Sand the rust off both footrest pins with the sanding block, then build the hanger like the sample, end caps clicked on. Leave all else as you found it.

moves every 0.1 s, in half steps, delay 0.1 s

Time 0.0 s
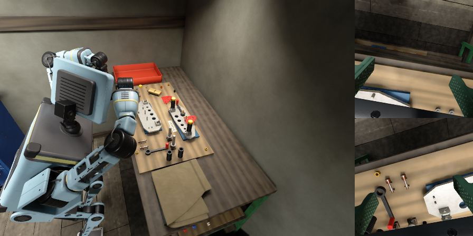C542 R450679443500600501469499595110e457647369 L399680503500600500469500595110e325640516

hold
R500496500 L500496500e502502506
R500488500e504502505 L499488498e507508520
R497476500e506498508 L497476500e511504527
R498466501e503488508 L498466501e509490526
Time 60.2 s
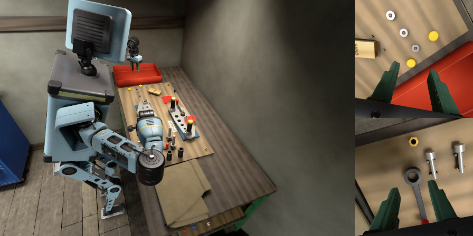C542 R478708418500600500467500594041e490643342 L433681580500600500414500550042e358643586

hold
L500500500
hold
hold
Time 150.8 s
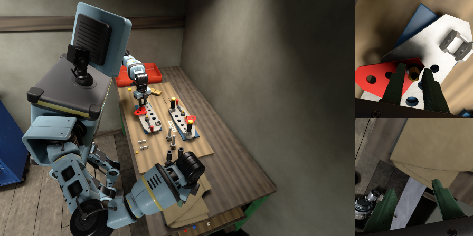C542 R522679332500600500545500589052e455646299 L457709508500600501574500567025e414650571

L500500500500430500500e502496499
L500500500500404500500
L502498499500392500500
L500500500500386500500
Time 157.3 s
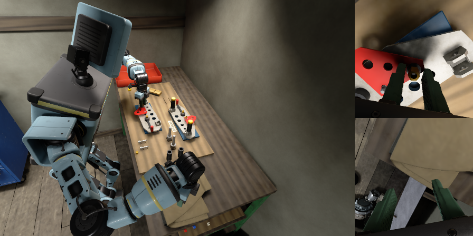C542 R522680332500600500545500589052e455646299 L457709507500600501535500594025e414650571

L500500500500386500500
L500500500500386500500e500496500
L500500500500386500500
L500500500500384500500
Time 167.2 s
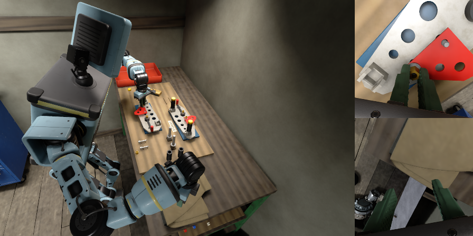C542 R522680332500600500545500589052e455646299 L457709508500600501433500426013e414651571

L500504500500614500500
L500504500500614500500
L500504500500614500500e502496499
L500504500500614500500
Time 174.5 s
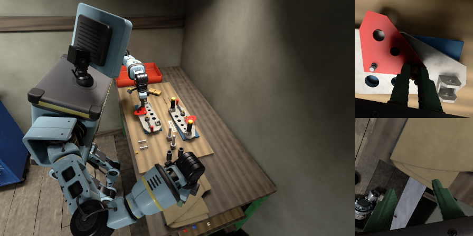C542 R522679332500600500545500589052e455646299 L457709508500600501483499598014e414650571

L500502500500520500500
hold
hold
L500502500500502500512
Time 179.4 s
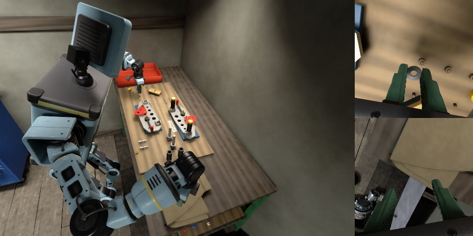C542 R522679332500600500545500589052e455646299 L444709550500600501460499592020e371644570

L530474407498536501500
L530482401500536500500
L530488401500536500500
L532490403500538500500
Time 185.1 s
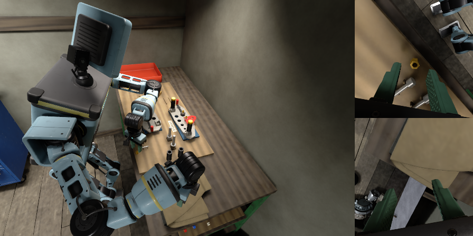C542 R522679332500600500545500589052e455646299 L461715416501600501419500559038e476661491

L501538502500550500500
L500532500500530500500
L500524500
L499514498
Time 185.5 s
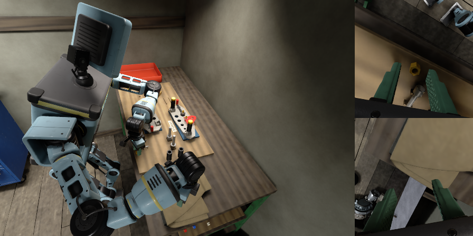C542 R522679332500600500545500589052e455646299 L462722416501600501443500582038e476664492

L500504500500500500462
hold
hold
hold
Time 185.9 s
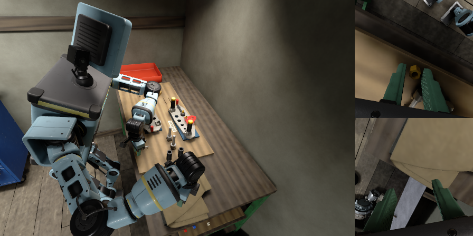C542 R522679332500600500545500589052e455646299 L462724416501600501443499582017e475664492

hold
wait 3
L499474506500492500500
L500452513500478500500
L500450530500448500500
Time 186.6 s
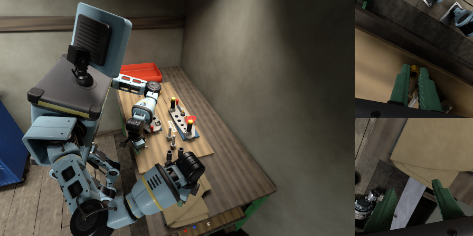C542 R522680332500600500545500589052e455646299 L462722417501600501441500581013e476663492

L500458550500420500500
L502466562500406500500
L501474564500404500500
L500482566501404502500e488494567
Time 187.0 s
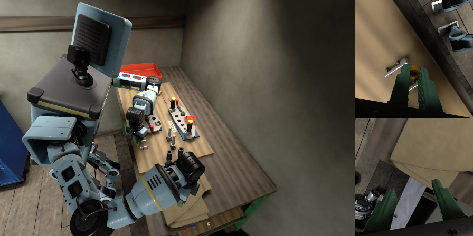C542 R522679332500600500545500589052e455646299 L462712426501600500408501539013e475661502

L501486567501402502500
L502486569500402500500
L501488567500402500500
L501486567501402502500
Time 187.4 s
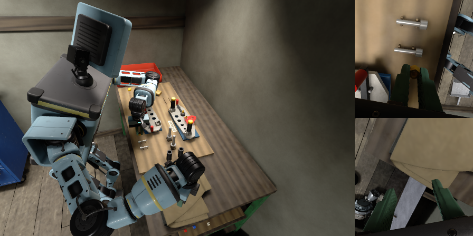C542 R522679332500600500545500589052e455646299 L462708439501600500403501475013e472660518

L501486567501404502500
L501488567502404499500
L501488567502404499500
L502486569501404502500
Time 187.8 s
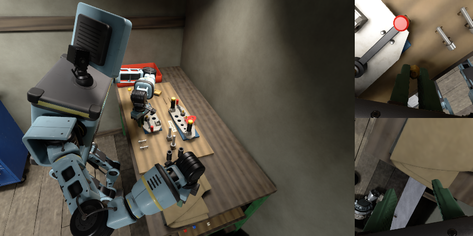C542 R522679332500600500545500589052e455646299 L462705456501600500454501411013e464660533

L502486569501404502500e454486565
L501488567500402500500e450484563
L503488566500402500500e445486560
L501488567500404500500e441486558
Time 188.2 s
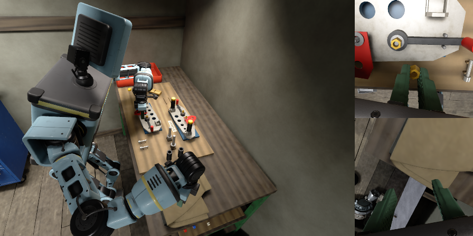C542 R522680332500600500545500589052e455646299 L462702470501600501517501401013e454658547

L501488567500404500500
L502496569501404502500
L501504564501406502500
L501520547500420500500
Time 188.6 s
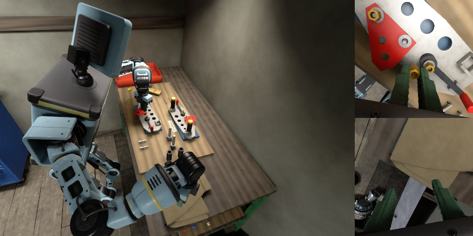C542 R522680332500600500545500589052e455646299 L462700485500600500580500440013e440656559

L500532530500438500500
L501524514500464500500
L501510504500486500500
hold
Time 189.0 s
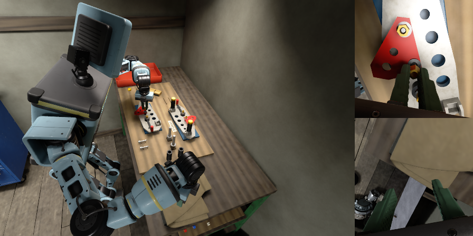C542 R522679332500600500545500589052e455646299 L463705494500600500600500492013e431657564

hold
hold
L500500497
L500502497
L500508497
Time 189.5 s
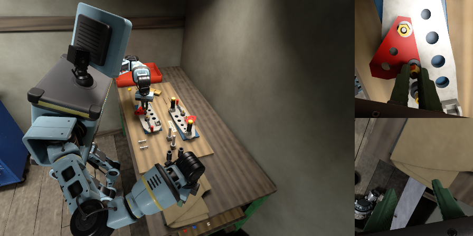C542 R522679332500600500545500589052e455646299 L463705494500600500600500493013e431657564

L499512498
L500514500
L500514500
L501508502
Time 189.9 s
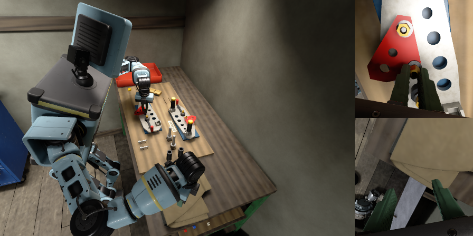C542 R522679332500600500545500589052e455646299 L462708494500600500600500493013e431658564

hold
hold
hold
L501504502502536499500e500494503
L501504502502576499500
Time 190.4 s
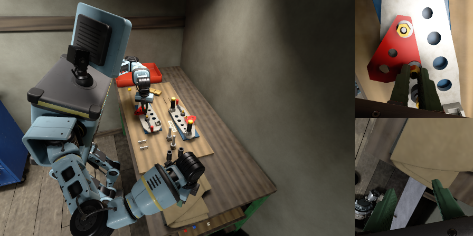C542 R522679332500600500545500589052e455646299 L462708494500600500599500489013e431659564

L501504502500598500500
L501504502500608500500
L504504502500614500500e500494500
L504504502500614500500
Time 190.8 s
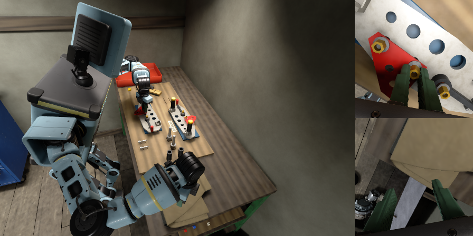C542 R522679332500600500545500589052e455646299 L462708494500600501573501431013e431658564

L504504502499616498500
L506504501499616498500
L506504501500616500500e503494500
L504504499499614498500
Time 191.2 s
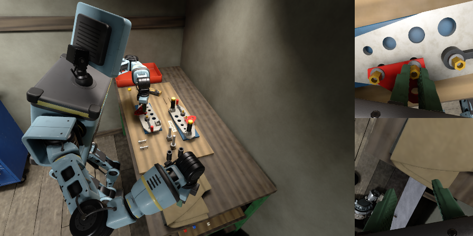C542 R522679332500600500545500589052e455646299 L462708494500600501483501401013e431657564

L504504499499614498500
L504504499500616500500
L505504496499616498500e501492502
L505504496499614498500
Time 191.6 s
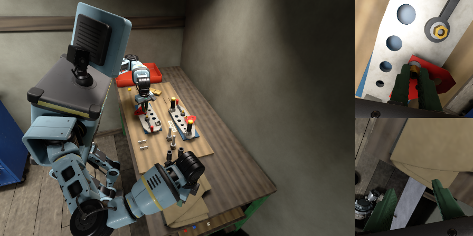C542 R522679332500600500545500589052e455646299 L462708495500600501414500449013e431656564

L502504496500616500500
L502504496500616500500
L502504496498616501500
L501504494498616501500e501494502
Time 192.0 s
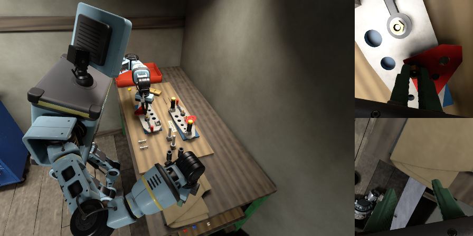C542 R522679332500600500545500589052e455646299 L463708495500600501406500533013e431655564

L499504496500616500500
L499504496498616501500
L498504497498616501500
L498504497500616500500e500494503
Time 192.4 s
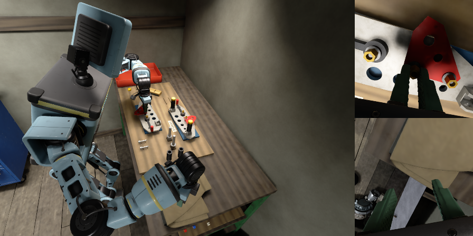C542 R522679332500600500545500589052e455646299 L463708494500600501455499589013e431654564

L499504498500616500500
L497504500500616500500
L497504500501616502500
L497504500501610502500
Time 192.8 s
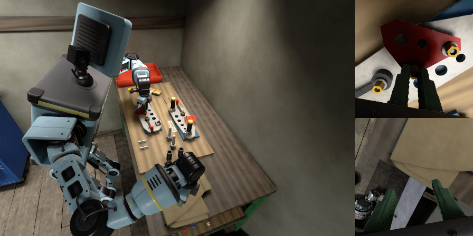C542 R522680332500600500545500589052e455646299 L463708494501600501549499587013e431653565

L498504501500576500500e500494500
L498504501500540500512
L500504503501518502500
hold
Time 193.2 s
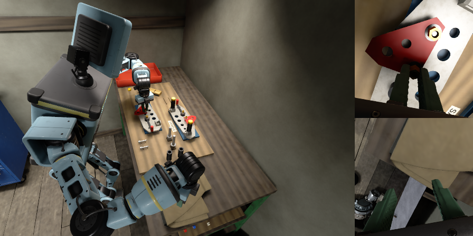C542 R522680332500600500545500589052e455646299 L463708494500600501584500554022e431653565

L500500500
L499498498500494500500
L500498500500464500500
L500500500500430500500
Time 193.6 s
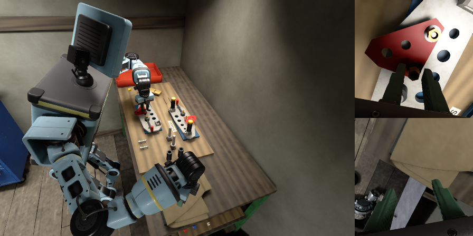C542 R522679332500600500545500589052e455646299 L462709494500600501584500555025e432653565

L500500500500404500500
L500500500500390500500
L500498500500386500500e500498500
L500498500500386500500
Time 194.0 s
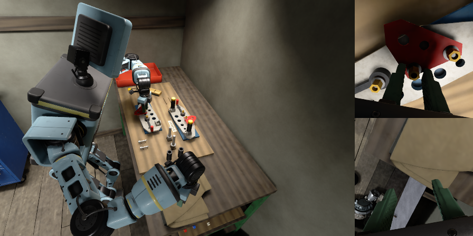C542 R522679332500600500545500589052e455646299 L463708494500600501521499598025e431654564

L500498500500386500500
L500500500500386500500
L500500500500386500500e500500500
L500500500500386500500
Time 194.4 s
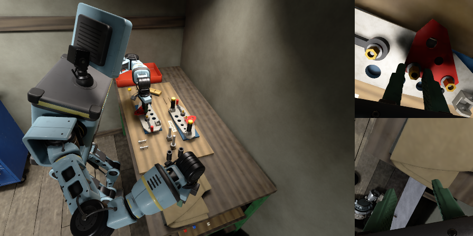C542 R522679332500600500545500589052e455646299 L463708494500600501438499579025e431654564

L500500500500386500500
L500500500500386500500
L500500500500384500500e500500500
L500500500500384500500
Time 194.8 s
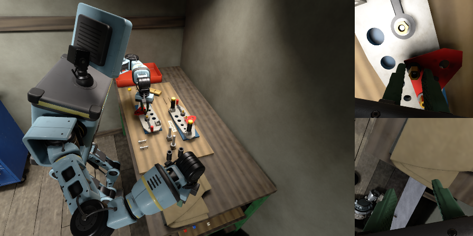C542 R522679332500600500545500589052e455646299 L463708494500600501400500503025e431655564

L500500500500386500500
L500500500500386500500
L500500500500386500500e500500500
L500500500500386500500
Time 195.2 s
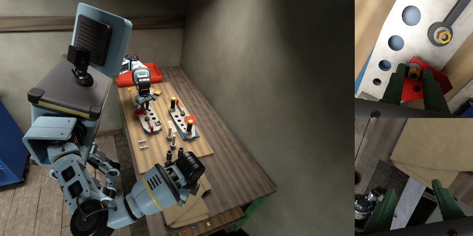C542 R522679332500600500545500589052e455646299 L463708494500600501434500425025e431656564

L500500500500384500500
L500502500500386500500
L500500500500386500500e502500496
L500500500500386500500
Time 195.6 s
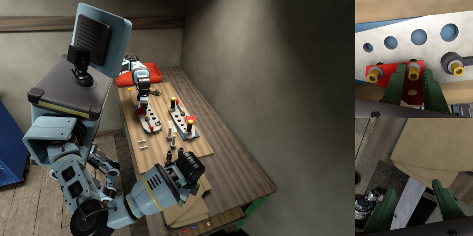C542 R522679332500600500545500589052e455646299 L463708494500600500504500400025e431657564

L500500500500386500500
L500502500500392500500
L500500500500424500500
L500500500500460500475
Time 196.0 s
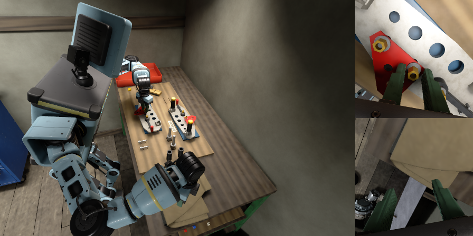C542 R522680332500600500545500589052e455646299 L463708494500600501578500438025e431658564

L500500500500484500500e502494499
hold
hold
hold
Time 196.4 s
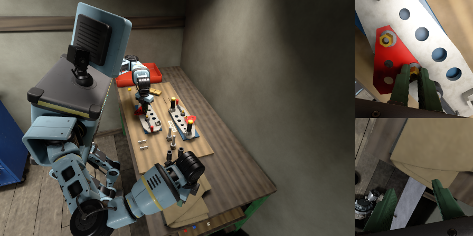C542 R522679332500600500545500589052e455646299 L462708494500600501588500453013e431657564

hold
L502500499500536500500
L502500499500576500500
L502500499500598500500
L502500499500610500500e500494503
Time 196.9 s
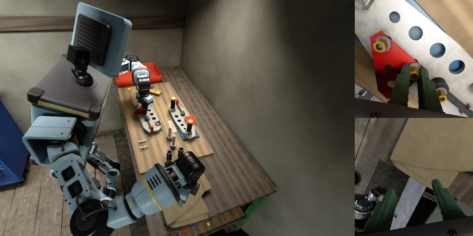C542 R522679332500600500545500589052e455646299 L462708494500600501572501431013e431657564

L500502500500612500500
L500502500500614500500
L500502500500614500500
L500502500500614500500e500490503
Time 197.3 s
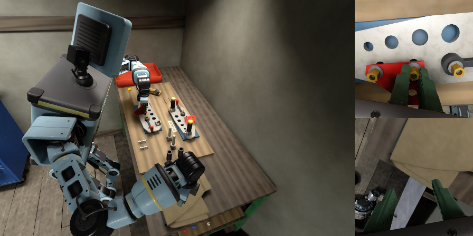C542 R522679332500600500545500589052e455646299 L463708494500600501496501400013e431657564

L500502500500616500500
L500502500500614500500
L500502500500614500500
L500502500500616500500
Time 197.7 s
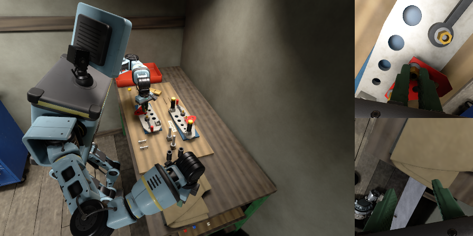C542 R522680332500600500545500589052e455646299 L462708494500600501421500439013e431655564

L500502500500616500500e500494500
L500502500500614500500
L501502502500614500500
L501502502500614500500
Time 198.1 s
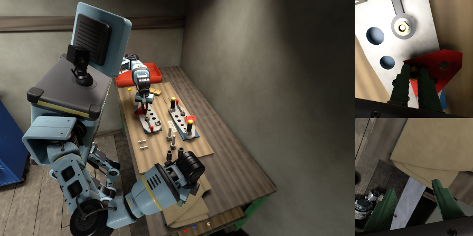C542 R522679332500600500545500589052e455646299 L462708494500600501403500522013e431655564

L503502500500614500500e503494500
L503502500500614500500
L503502500500614500500
L503502500500614500500
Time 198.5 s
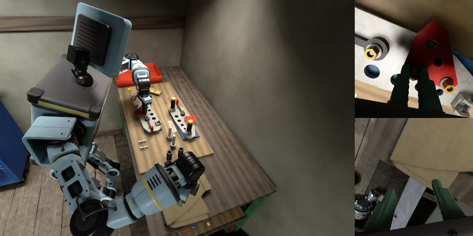C542 R522680332500600500545500589052e455646299 L462708494500600501455499589013e431654564

L502502499499614498500e500492500
L502502499499614498500
L502502499500616500500
L502502499500610500500
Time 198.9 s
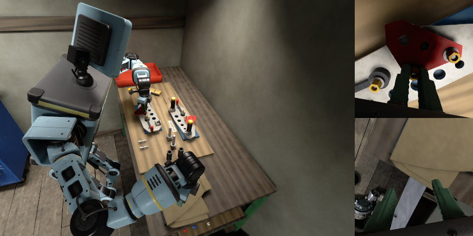C542 R522679332500600500545500589052e455646299 L462708494500600501539499592013e431653565

L502502499500576500500
L502502499500540500512
L502502499499516498500
hold
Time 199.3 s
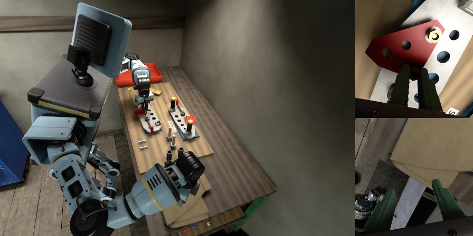C542 R522679332500600500545500589052e455646299 L462708494500600501584500555016e432653565

L500500500500500500500
L500498500500494500500
L500498500500464500500e502494499
L500500500500428500500
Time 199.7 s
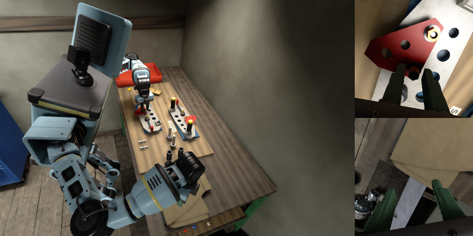C542 R522679332500600500545500589052e455646299 L463709494500600501584499554025e431653565

L500500500500404500500
L500500500500392500500
L500500500498386501500e500500497
L500498500500386500500
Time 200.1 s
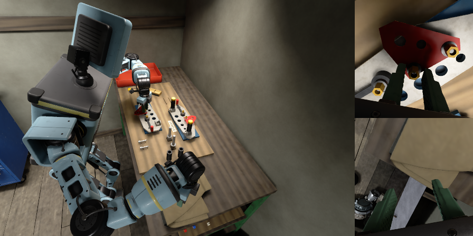C542 R522679332500600500545500589052e455646299 L463708494500600501541499591025e431654565

L500498500500386500500
L500500500500386500500
L500500500500386500500e500502500
L500500500500386500500
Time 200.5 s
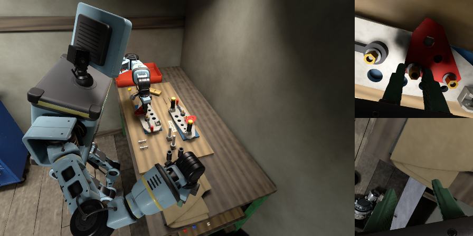C542 R522679332500600500545500589052e455646299 L463708494500600501447499585025e431654564

L500500500500386500500
L500500500500386500500e498500501
L500500500499386498500
L500500500499386498500
